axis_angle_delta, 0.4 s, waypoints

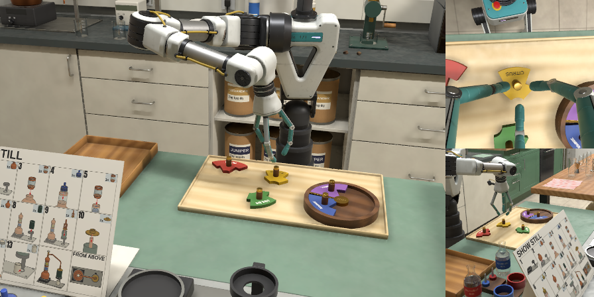R 416 -97 852, -6 20 -98, 69 71 10, 36, tips 0 -24 199, 21 12 199, -22 12 200. Camera 1766 -174 1516, -90 -5 -43, -6 100 1

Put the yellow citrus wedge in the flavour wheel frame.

position: -0.1 0.3 -4.9; rotation: -0.23 -0.97 -0.01 0.4; gripper: 3.7; index: 0.0 0.0 0.0; middle: 0.0 0.0 0.0
